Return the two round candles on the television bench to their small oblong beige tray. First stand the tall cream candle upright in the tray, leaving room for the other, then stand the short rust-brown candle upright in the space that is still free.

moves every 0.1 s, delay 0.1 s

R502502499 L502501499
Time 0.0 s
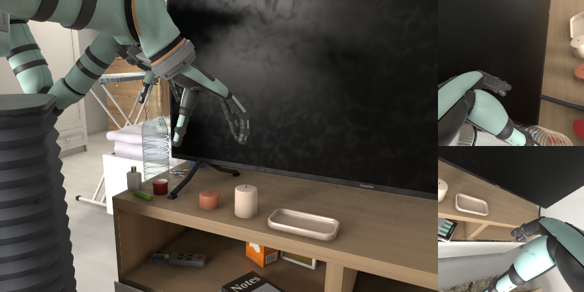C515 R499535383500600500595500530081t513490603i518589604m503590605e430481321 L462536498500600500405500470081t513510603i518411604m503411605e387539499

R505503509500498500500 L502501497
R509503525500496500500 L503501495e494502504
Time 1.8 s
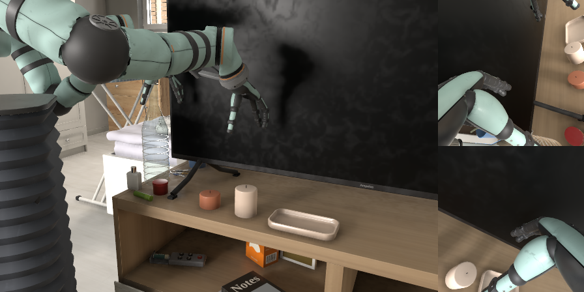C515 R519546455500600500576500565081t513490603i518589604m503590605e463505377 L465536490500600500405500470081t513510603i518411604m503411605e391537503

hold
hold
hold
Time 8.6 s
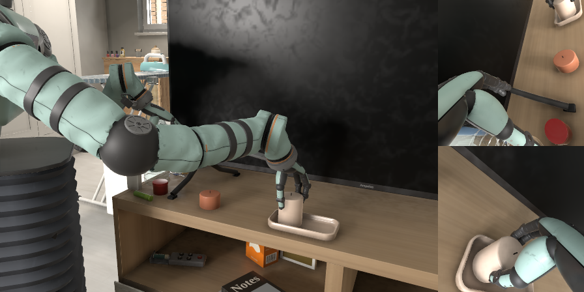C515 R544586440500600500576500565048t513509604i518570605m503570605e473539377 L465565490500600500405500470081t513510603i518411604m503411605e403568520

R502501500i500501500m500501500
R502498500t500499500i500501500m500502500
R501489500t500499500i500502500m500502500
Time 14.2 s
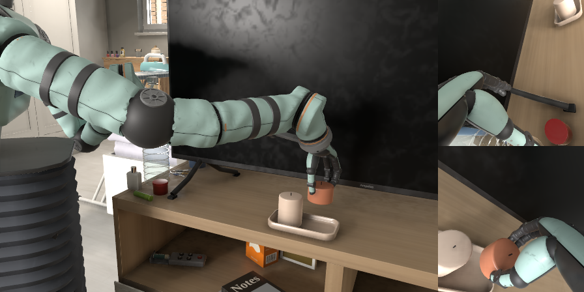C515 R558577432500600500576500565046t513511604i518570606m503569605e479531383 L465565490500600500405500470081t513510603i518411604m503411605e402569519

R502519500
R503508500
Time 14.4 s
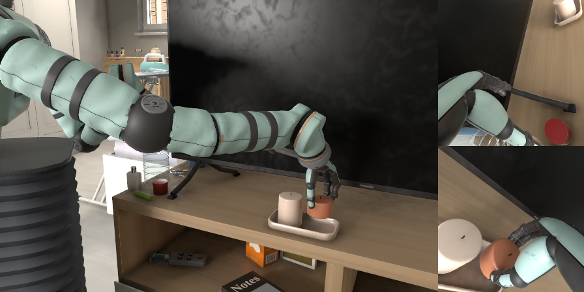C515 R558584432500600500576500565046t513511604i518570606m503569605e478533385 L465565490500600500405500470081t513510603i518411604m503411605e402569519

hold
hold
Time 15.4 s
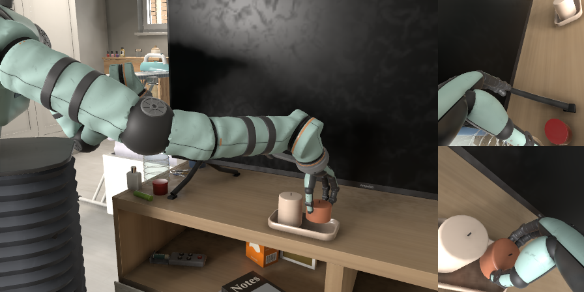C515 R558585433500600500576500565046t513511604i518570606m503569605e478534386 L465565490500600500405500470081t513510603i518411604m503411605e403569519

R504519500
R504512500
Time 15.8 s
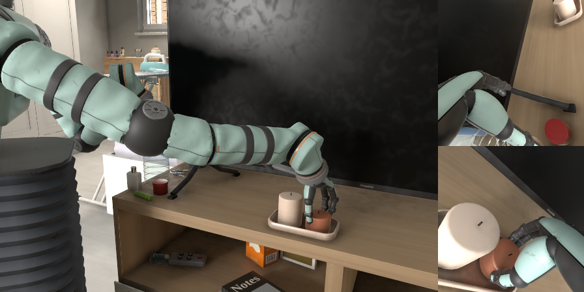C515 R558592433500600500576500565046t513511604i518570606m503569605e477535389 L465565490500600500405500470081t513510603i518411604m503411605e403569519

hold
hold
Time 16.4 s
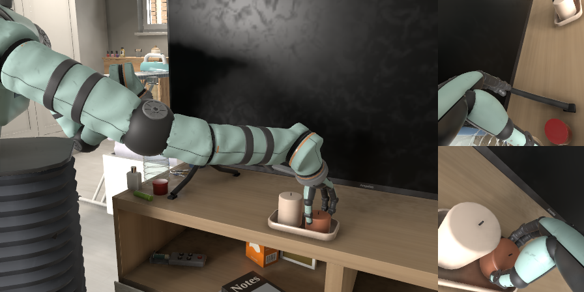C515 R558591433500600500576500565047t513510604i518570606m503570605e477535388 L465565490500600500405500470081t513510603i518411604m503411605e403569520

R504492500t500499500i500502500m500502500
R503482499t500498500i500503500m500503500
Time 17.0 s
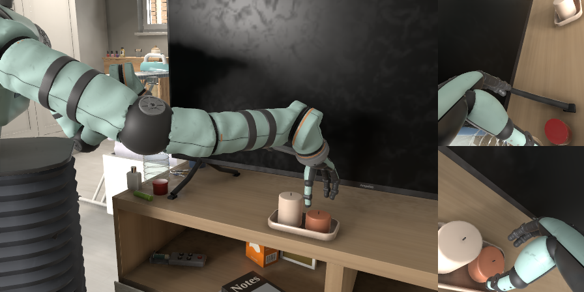C515 R557576432501600500576500565072t513498605i518583606m503581606e478531379 L465565490500600500405500470081t513510603i518411604m503411605e402569520

R490476474
R486485468
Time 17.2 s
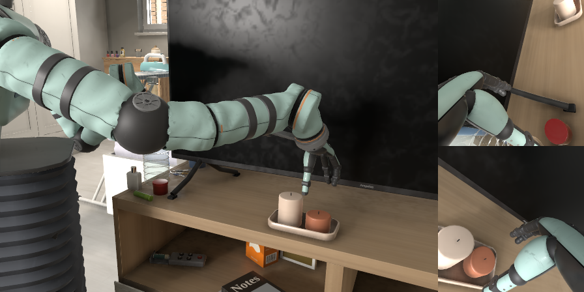C515 R555571429501600500576500565080t513493604i518587605m503585606e477531376 L465565490500600500405500470081t513510603i518411604m503411605e402569520

R487492470
R491496477
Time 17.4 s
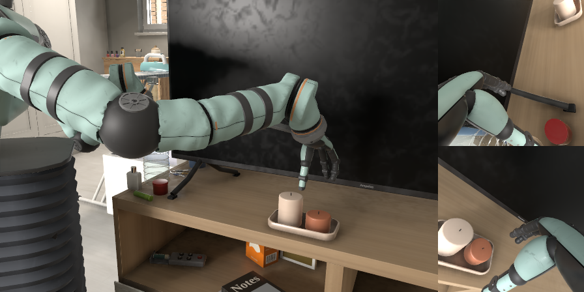C515 R551566420501600500576499565080t513493604i518586605m503585606e473530364 L465565490500600500405500470081t513510603i518411604m503411605e402569520

R496500488t500501500
hold
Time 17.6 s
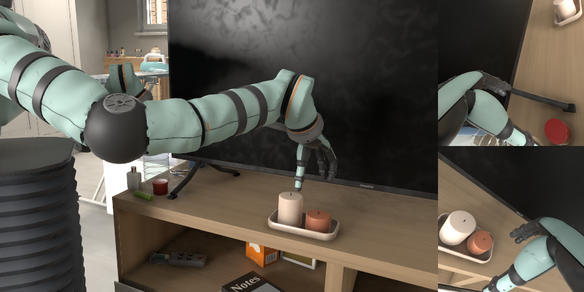C515 R549565416501600500576500565080t513493604i518585605m503585606e472530361 L465565490500600500405500470081t513510603i518411604m503411605e402569520

hold
hold
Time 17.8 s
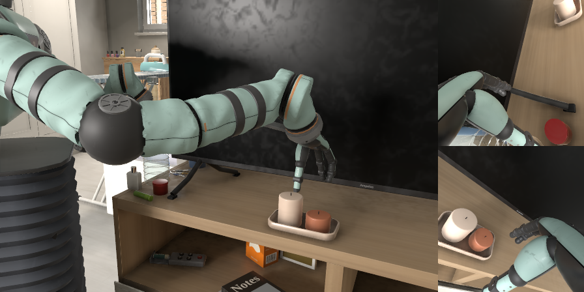C515 R549565416501600500576500565079t513494604i518585605m503585606e472530361 L465565490500600500405500470081t513510603i518411604m503411605e402569520

hold
hold
R503502499
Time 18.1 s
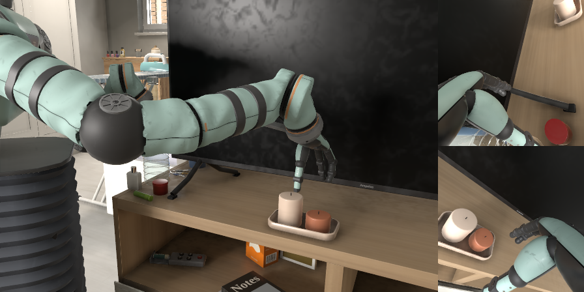C515 R549565416500600500576500565079t513494604i518585605m503585606e472530361 L465565490500600500405500470081t513510603i518411604m503411605e403569520

R504502498
hold
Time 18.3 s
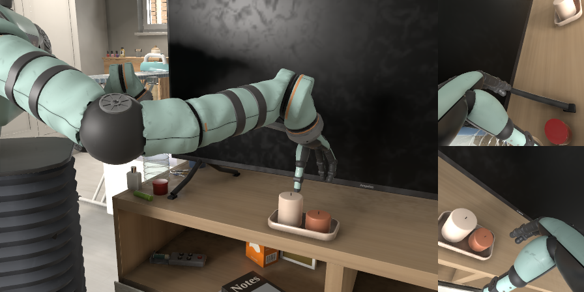C515 R549565416500600500576500565079t513494604i518585605m503585606e472530362 L465565490500600500405500470081t513510603i518411604m503411605e402569520

R502501499
hold
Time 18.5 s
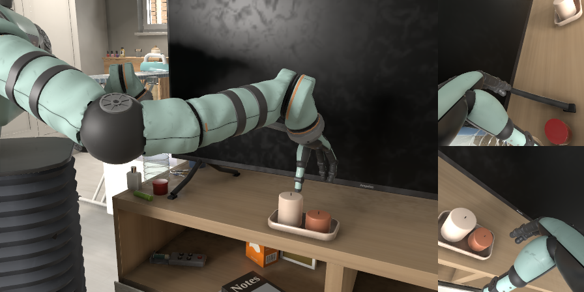C515 R549565416500600500576500565079t513494604i518585605m503585606e472530362 L465565490500600500405500470081t513510603i518411604m503411605e402569520

hold
hold
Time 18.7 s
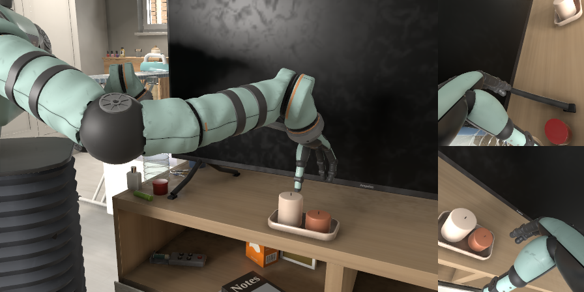C515 R549565416500600500576500565079t513494604i518585605m503585606e472530361 L465565490500600500405500470081t513510603i518411604m503411605e402569520

hold
hold
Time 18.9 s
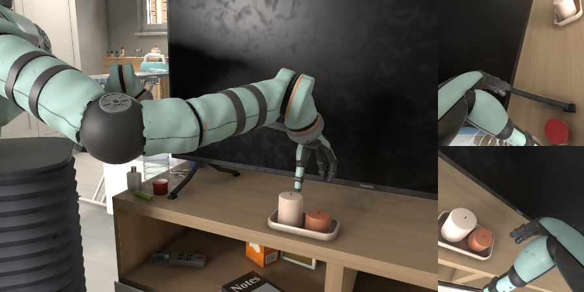C515 R549565416500600500576500565079t513494604i518585605m503585606e472530361 L465565490500600500405500470081t513510603i518411604m503411605e402569520

hold
hold
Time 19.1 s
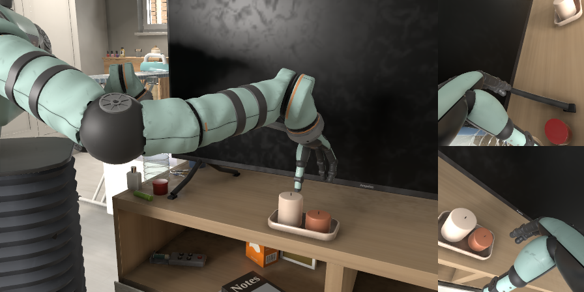C515 R549565416500600500576500565079t513494604i518585605m503585606e472530361 L465565490500600500405500470081t513510603i518411604m503411605e402569520

hold
hold
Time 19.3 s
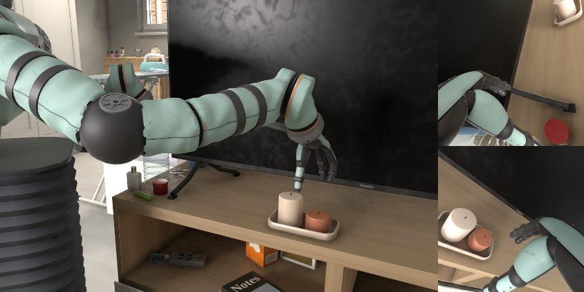C515 R549565416500600500576500565079t513494604i518585605m503585606e472530361 L465565490500600500405500470081t513510603i518411604m503411605e402569520

done
